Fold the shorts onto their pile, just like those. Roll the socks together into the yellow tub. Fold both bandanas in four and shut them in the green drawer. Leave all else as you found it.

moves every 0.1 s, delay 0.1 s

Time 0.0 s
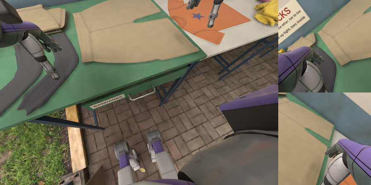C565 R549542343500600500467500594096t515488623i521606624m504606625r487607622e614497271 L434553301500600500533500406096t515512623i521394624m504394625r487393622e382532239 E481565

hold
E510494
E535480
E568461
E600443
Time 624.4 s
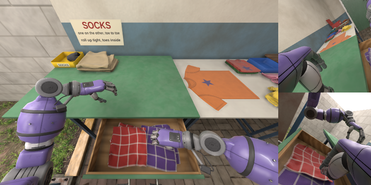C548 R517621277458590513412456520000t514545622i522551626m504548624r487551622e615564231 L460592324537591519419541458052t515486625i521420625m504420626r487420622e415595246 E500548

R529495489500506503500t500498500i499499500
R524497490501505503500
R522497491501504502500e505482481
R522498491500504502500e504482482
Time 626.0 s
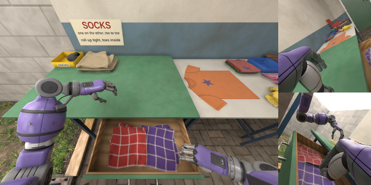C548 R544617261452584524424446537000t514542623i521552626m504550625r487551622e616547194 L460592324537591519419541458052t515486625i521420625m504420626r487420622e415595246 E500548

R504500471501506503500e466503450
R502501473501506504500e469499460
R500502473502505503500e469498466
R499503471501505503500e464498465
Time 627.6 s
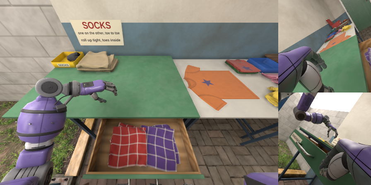C548 R540635235451575545444434551000t514542623i521552626m504550625r487551622e574559157 L460592324536591519419541458052t515486625i521420625m504420626r487420622e415595246 E500548

hold
hold
hold
hold
R500500504500502500500
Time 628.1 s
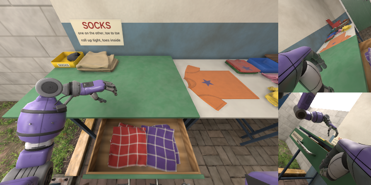C548 R540636235452575545445434551000t514542623i521552626m504550625r487551622e573561157 L460592324536591519419541458052t515486625i521420625m504420626r487420622e415595246 E500548

R499501509500503500500
R499501513501503500500
R499501514501503501500
R499500514500504501500
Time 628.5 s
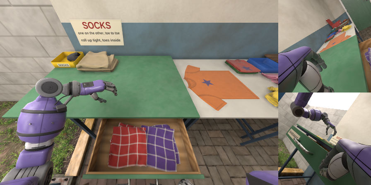C548 R539636239453575547447434553000t514542623i521552626m504550625r488549621e572562158 L460592324536591519419541458052t515486625i521420625m504420626r487420622e415595246 E500548

R499501516500505500500
R499501519501506500500i500497499
R499501520501505501500
R499501520500505501500e500510506
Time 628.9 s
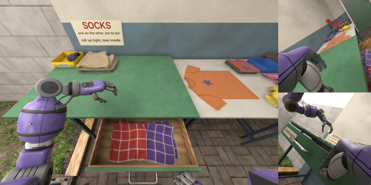C548 R539637246456574551451433556000t514542623i521551626m504550625r488548621e569566158 L460592324536591519419541458052t515486625i521420625m504420626r487420622e415595246 E500548

R499501521500505500500
R498500521500505500500
R498500522501505501500
R499500522501505501500
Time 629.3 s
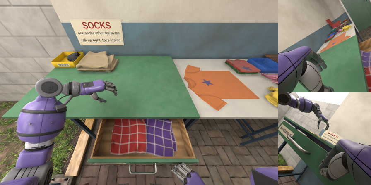C548 R538637254460573555456432559000t514542623i522551626m504550625r488547620e568570160 L460592324536591519419541458052t515486625i521420625m504420626r487420622e415595246 E500548

R499501522500505500500
R499501522500505500500
R499500521501505501500e499511508
R499500521501505501500e499511508
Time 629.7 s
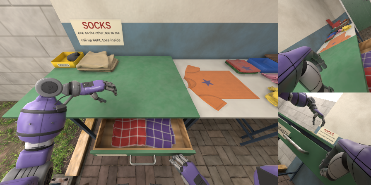C548 R538637263463572558461431561000t514542623i522551626m504550625r488547620e565574163 L460592324536591519419541458052t515486625i521420625m504420626r487420622e415595246 E500548

R499500520500504500500
R499500520500504500500
R499500519500504500500
R499500519500504500500
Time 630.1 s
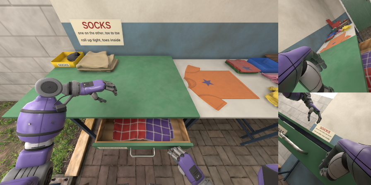C548 R537636271467572561466430563000t514542623i522551626m504550625r488547620e564579166 L460591324536591519419541458052t515486625i521420625m504420626r487420622e415595246 E500548

R499500520501504500500
R499500520501504500500
R499500518500504501500
R499500519500504501500
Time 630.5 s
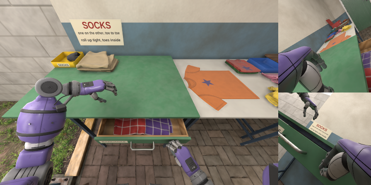C548 R537636279471571564470430564000t514542623i522551626m504550625r488546620e562583169 L460591324536591519419541458052t515486625i521420625m504420626r487420622e415595246 E500548

R499500519501504500500
R499500519501504500500e499509511
R499500518500504500500
R499500518500504500500
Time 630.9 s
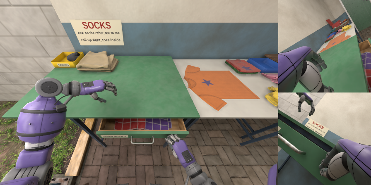C548 R537637286474570566475429566000t515542623i522551626m504549625r488546620e559587173 L460591324536591519419541458052t515486625i521420625m504420626r487420622e415595246 E500548

R499500518501503500500
R500500518501503500500
R499500518500504500500
R499500518500504500500
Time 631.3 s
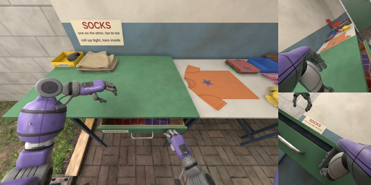C548 R536637293478570568479428566000t515542623i522551626m504549625r488547620e557591177 L460592324536591519419541458052t515486625i521420625m504420626r487420622e415595246 E500548

R499500517500504500500
R500500511
hold
hold
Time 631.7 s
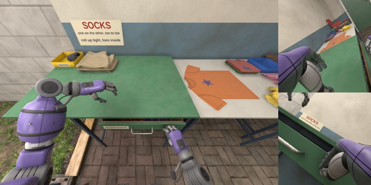C548 R536637298481570569482428567000t515542623i522551626m504548625r488548621e555594181 L460592324536591519419541458052t515486625i521420625m504420626r487420622e415595246 E500548

R500500505
R500500508500501500500
R501500509
R501500509
R501500508
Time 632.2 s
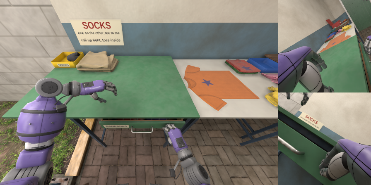C548 R536637300482569570483428567000t515542623i522551626m504548625r488548621e555595183 L460592324536591519419541458052t515486625i521420625m504420626r487420622e415595246 E500548

R501500507500501500500
R501500506
R501500506
R500500506t501503499
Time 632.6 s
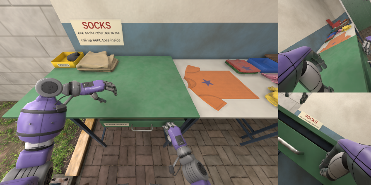C548 R536637303482569570483428567000t515542623i522551626m504548625r488548621e555596185 L460592324536591519419541458052t515486625i521420625m504420626r487420622e415595246 E500548

R500500506
R500500505
R501501505
Rt500503499
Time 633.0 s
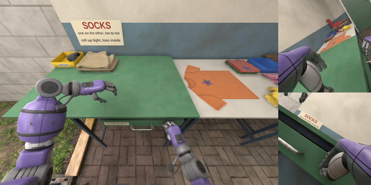C548 R536637304482569570483428567000t515541623i522551626m505547624r488547620e555596186 L460592324536591519419541458052t515486625i521420625m504420626r487420622e415595246 E500548

hold
hold
R501500495500499500500 L500500501t500501500i500499500m500499500r500499500
R502499487500498500500e506493489 L499498501t500502500m500498500r500498500
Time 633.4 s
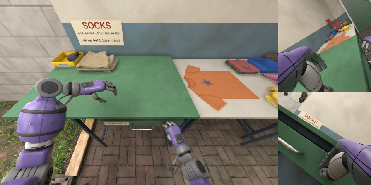C548 R536637304483569570483428567000t515541623i522551626m505547624r488547620e555597186 L460592324536591519419541458052t515486625i521420625m504420626r487420622e415595246 E500548

R502498482499498500500 L498497500i500499500
R503497480499498500500 L498497499t500502500i500498500m500498500r500498500
R504497481500498500500 L498497500
R504497483500498500500t501502499 L498496501t501503500i500498500m500498500r500498500
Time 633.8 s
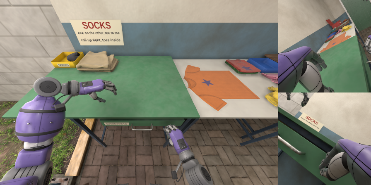C548 R537636297481570569482428567000t515542623i522551626m504549625r487551622e557593180 L459591324537591519419541458055t514488625i521418625m504418626r487418622e415595246 E500548

R503496485t501499500i499500500m500503500r500503500 L497496500500499500500t501504500i500497500m500497500r500497500
R504496487500499500500t500498500i500502500m500504500r500504500 L497497499
R505495486500498500500t500491501i500511501m500511500r500508500 L497497499500499499500t500505500i500495500m500495500r500495500
R505495487t501496501i500505500m500505500r500504500 L496496499500499499500
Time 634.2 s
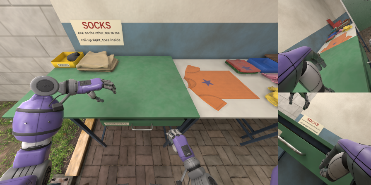C548 R539634290479570569480428567000t514541623i521552626m504552625r487553622e557589175 L458589324536591519419541458062t515492625i521415625m504415626r487415622e414594246 E500548

R505495488500499500500t500493501i500507500m500507500r500507500 L496496499501499499500t500505500i500495500m500494500r500494500
R506494488500499500500t500498500i500502499m500502500r500503500 L496496498501499499500
R506493488500498500500t500493500i500507499m500507500r500508500 L496496498500498499500t500505500i500495500m500495500r500495500
R507493488t500498500i500502500m500502500r500502500 L495496497i500496500
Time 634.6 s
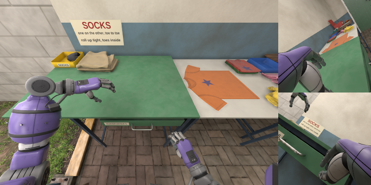C548 R541631285478570568479428566012t515533624i521560626m504560625r487561622e558585170 L456587324538590521421543457073t515497625i521409626m504409626r487408622e413594245 E500548

R507493489500499500500t500494500i500506500m500506500r500506500e507490492 L495496497500499500500t500506500i500494500m500495500r500495500
R507492490501498500500t500497500i500502500m500503500r500502500 L494496497501499499500
R508492491t500492500i500507500m500508500r500507500 L494495497t500505500i500495500m500494500r500495500
R508492492500499500500t500498500i500502500m500502500r500502500 L494495496500499499500t500504500r500496500
